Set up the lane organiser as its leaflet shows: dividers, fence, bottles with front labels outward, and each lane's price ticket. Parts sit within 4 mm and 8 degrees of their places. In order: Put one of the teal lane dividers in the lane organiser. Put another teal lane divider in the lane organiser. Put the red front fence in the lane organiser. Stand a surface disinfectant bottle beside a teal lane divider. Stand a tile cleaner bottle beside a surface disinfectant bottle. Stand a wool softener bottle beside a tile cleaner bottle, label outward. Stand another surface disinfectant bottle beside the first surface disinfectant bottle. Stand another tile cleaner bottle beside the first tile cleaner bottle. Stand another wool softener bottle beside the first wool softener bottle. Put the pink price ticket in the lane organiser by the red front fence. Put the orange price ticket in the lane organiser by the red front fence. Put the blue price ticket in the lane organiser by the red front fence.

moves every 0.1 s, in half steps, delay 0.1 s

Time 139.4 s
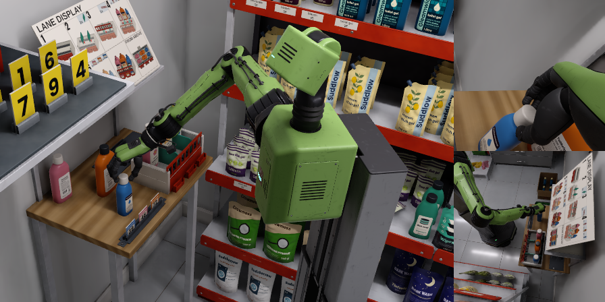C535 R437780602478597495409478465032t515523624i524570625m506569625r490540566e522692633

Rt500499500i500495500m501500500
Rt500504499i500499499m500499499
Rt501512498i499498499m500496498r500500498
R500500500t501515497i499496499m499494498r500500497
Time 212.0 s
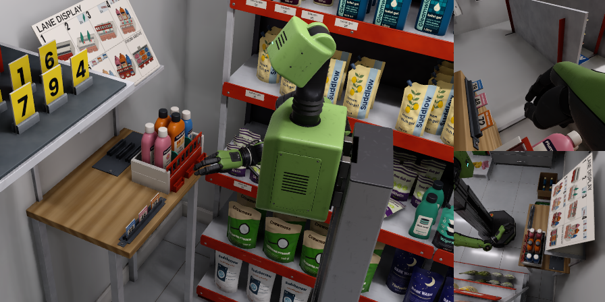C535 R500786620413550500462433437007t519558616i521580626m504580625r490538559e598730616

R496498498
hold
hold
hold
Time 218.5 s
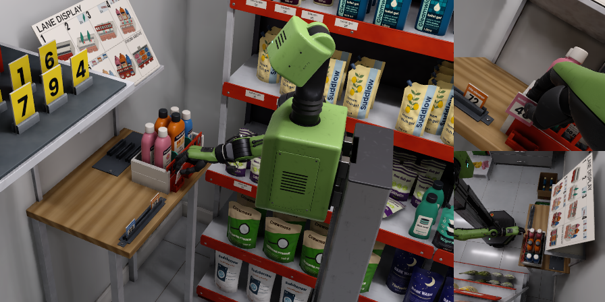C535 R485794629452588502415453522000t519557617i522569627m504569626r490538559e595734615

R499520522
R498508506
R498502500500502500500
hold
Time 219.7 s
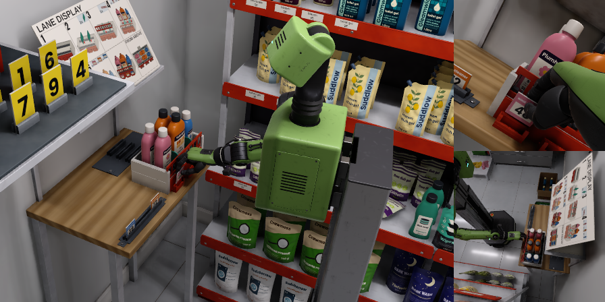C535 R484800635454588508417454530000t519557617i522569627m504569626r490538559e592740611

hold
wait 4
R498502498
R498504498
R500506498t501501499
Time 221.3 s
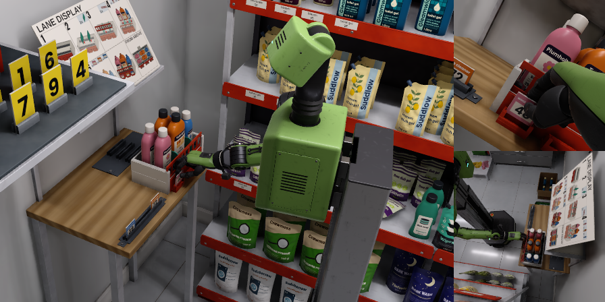C535 R484803635454588509417453531000t519558617i522570627m504569625r490538559e591743608

R504510498t500499498m500499501
R504514498t499499498m500498501
R502514500500502500500
Rt500502498m500500499
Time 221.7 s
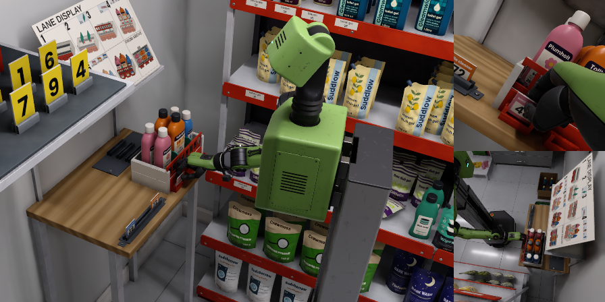C535 R484805635454588509417453531000t519556616i522569627m504569626r490538559e591744607

Rt500503499
hold
hold
Rt497483507i499503499
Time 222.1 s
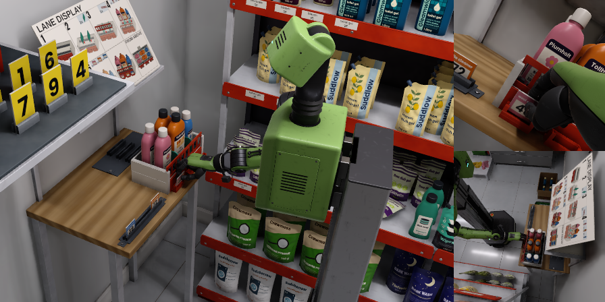C535 R484806635454588510417453531000t519557616i522570627m504569625r490538559e591745606

Ri498503499m500499500
Rt498483507i498503500
Rt499493503i500503500m500498501
Rt500500501i501501499
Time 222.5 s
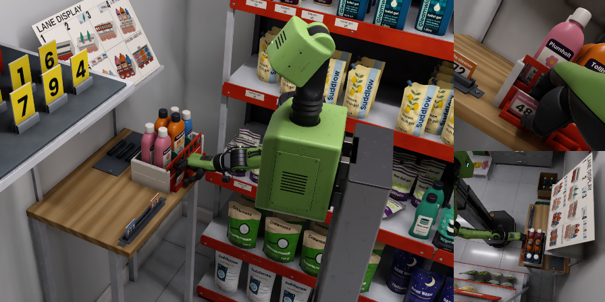C535 R484806635454588510417453531017t516539623i520573627m504569625r490538559e591745606

Rt500503499i501500499
Rt500503499i501498499m500498499
Rt500502499
Ri500498500m500500499
Rm499501499
hold
R500500498m500501499
R500498498
R500484500500498500500
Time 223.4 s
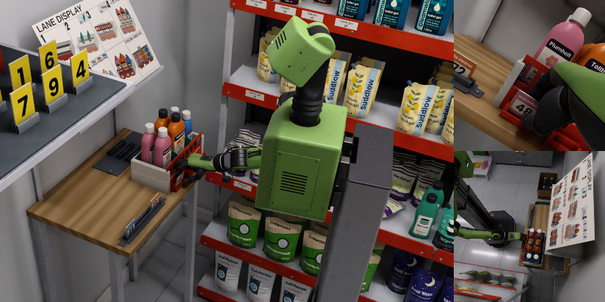C535 R484806635454588510417454531013t516542623i521571626m503569625r490538559e591745606

R502470500500496498500i500499499m501498501
R508462498498494498500
R512464496496494496500m500499501
R516472493496494494500i500500501
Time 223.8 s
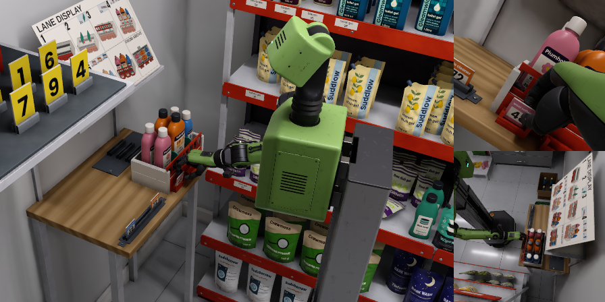C535 R485801635455589508416455530013t516542623i521571625m504569626r490538559e593740611

R518484491496494494500t500499501i500501501
R514494493t499498501
hold
Rt499498501
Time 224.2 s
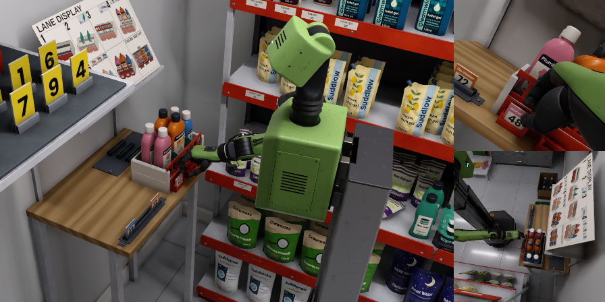C535 R488797633458591505413458528013t516542623i521571626m504569626r490538559e595733616

hold
Rt502509497i500505500m500504499
Rt504517494
Rt503515494i500505500m500504500
Rt502510495i500505500m500506501
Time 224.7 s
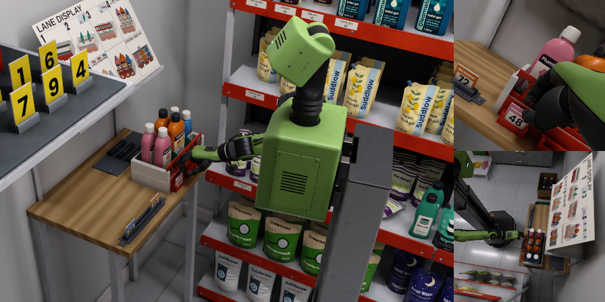C535 R489797633458591504413458527007t517551620i521576626m504572625r490538559e595733616

hold
Rm500505500
Rm500504499
Rm500503500
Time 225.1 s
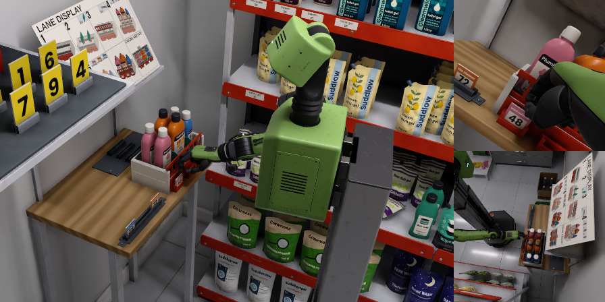C535 R489797633458591504413458527006t519558616i521580626m504578626r490538559e595733616

hold
hold
R499500474504494502500
R496502448506488504500
R481500427510488510500
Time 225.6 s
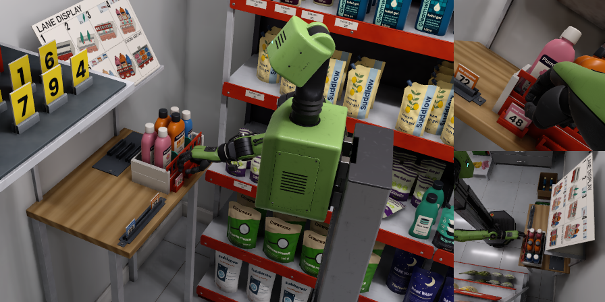C535 R488797632457590504413458526007t519558616i521580626m504581626r490538559e596733615

R465496421509494514500
R445490422508504512500
R431490429506512506500
R428498443502516500500
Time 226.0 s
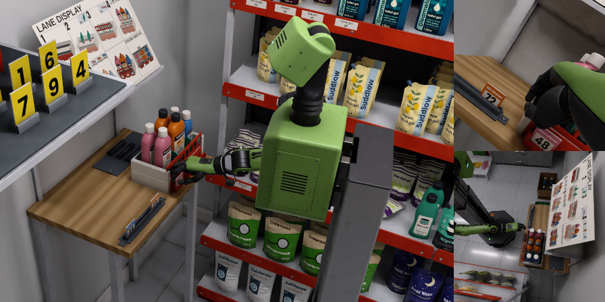C535 R481797616450586508416449520007t519558616i521580626m504581626r490538559e595746601

R438510458498514496500
R455522474498510496500
R472528487498506496500
R490522496
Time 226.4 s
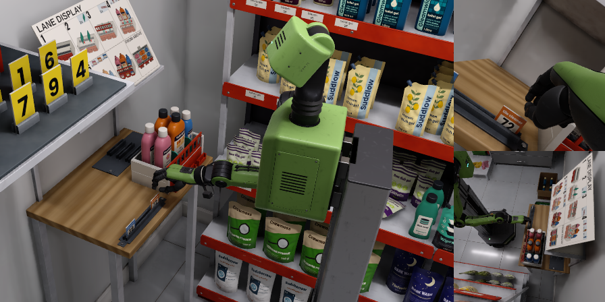C535 R468798607452587514418450527007t519558616i521580626m504581626r490538559e583760584

hold
hold
hold
R500500500
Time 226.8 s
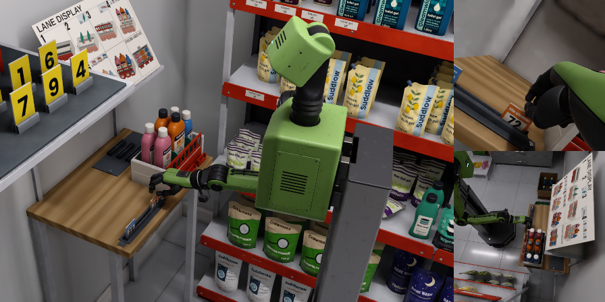C535 R466801607453587514417451529007t519558616i521580626m504581626r490538559e581761582

hold
R498508500
R496522502
R494532502
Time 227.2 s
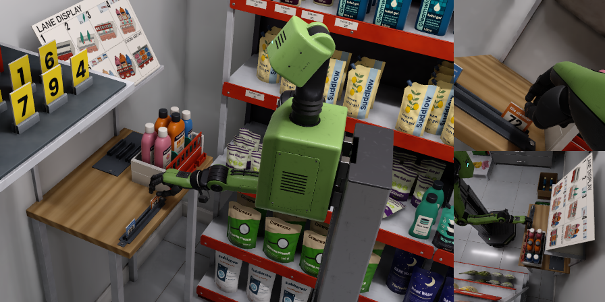C535 R466802607453587514417451529007t519558616i521580626m504581626r490538559e581761581

R494534502
R496526502
hold
hold
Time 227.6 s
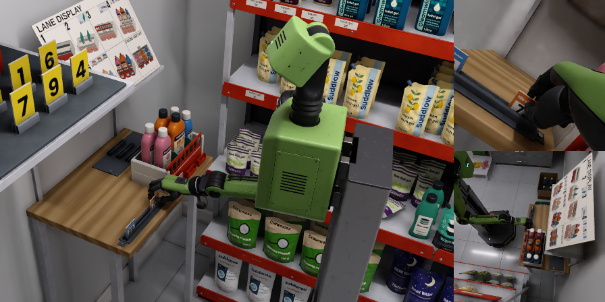C535 R465808607453587514418451529007t519558616i521580626m504581626r490538559e578763579

R500500500
hold
Ri501495500m500495500
Ri502497501
Ri501497501m500495500
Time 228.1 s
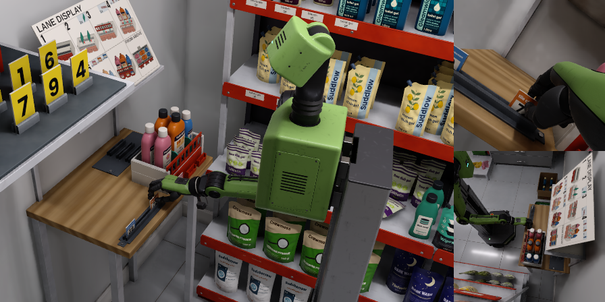C535 R465808607453587514418451529006t519558616i521579626m504579626r490538559e578763579

Ri500497501m500495500
Rm500495500
Ri500497501m500495500
Ri500497501
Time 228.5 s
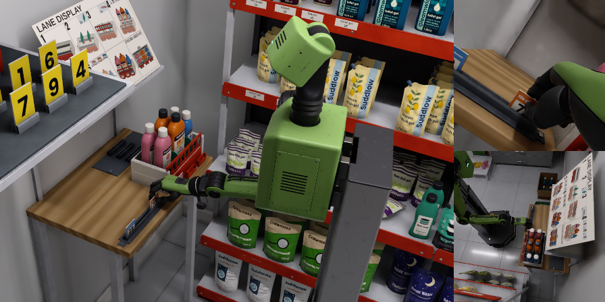C535 R465808607453587514418451529000t519558616i522575627m504572626r490538559e578763579

Ri500496500
Rt500500499i500494500
Rt501501498i499494499
hold
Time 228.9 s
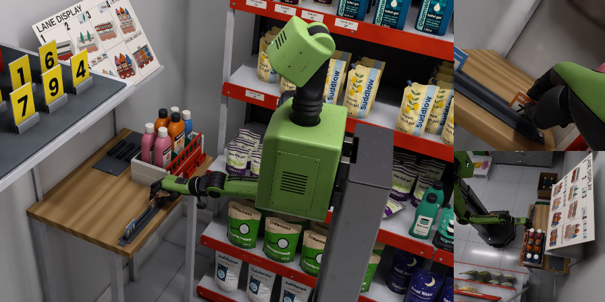C535 R465808607453587514418451529000t519557617i522572628m504570626r490538559e578763579

hold
Rt501504499
hold
R500498498
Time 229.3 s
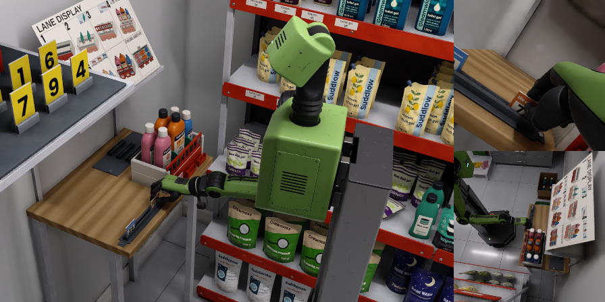C535 R465808607453587514418451529000t519557616i522570627m504569626r490538559e578763579

R498482498
R498462500500500502500
R500450504502498504500
R504444510504496506500
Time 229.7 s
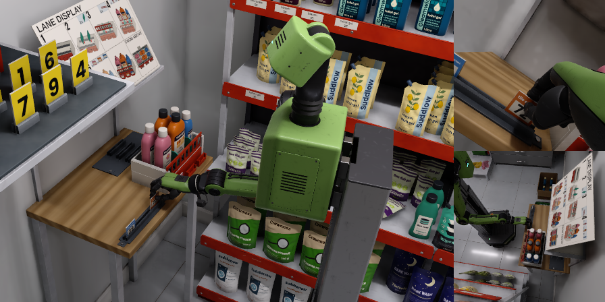C535 R465806607453587514418451529000t519557617i522570627m504569626r490538559e579762580

R507432524504494512500
R513422537505490516500
R522418549509480514500
R528420557514472511500
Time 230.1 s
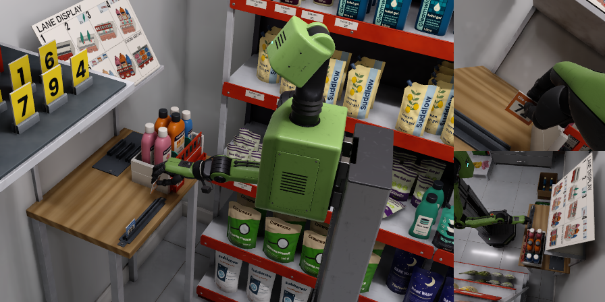C535 R467791612446583514420444524000t519558617i522570627m504570626r490538559e585756591

R536438559514468501500
R542460558512468488500
R546484556511470480500
R550502556507474476500
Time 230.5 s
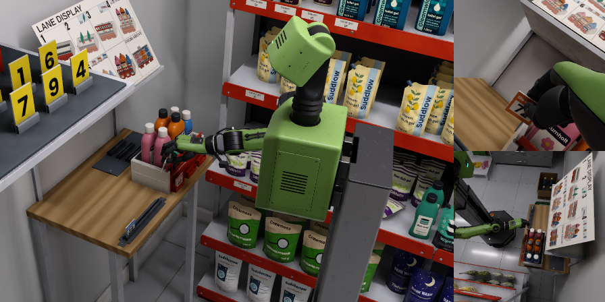C535 R474777624443582509418443501000t519558617i522570627m504570626r490538559e591732619

R554524564499484476500
R557538572493496480500
R557550576486510487500
R553554574484522493500
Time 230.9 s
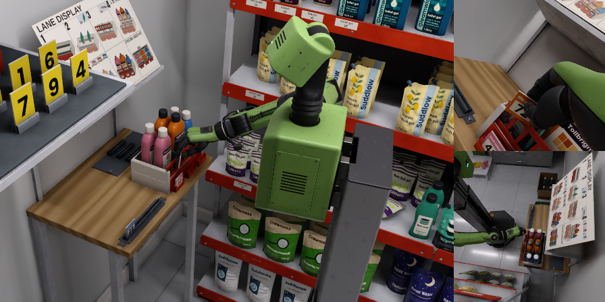C535 R486782637456590503411456490000t519558617i522570627m504570626r490538559e590711631

R541556568486532501500
R528552559488534506500
R514548545490532508500
R503538530494524508500
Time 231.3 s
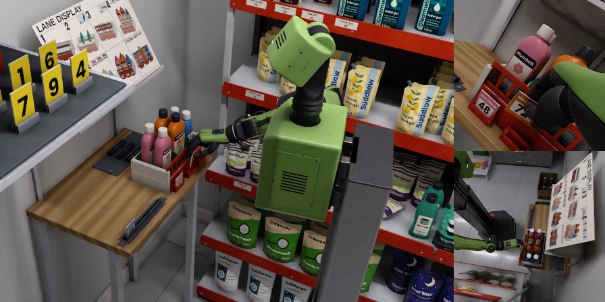C535 R495793651456590501411457512000t519558617i522570627m504570626r490538559e592719627

R497524516498514504500
hold
R498502500502502500500
hold
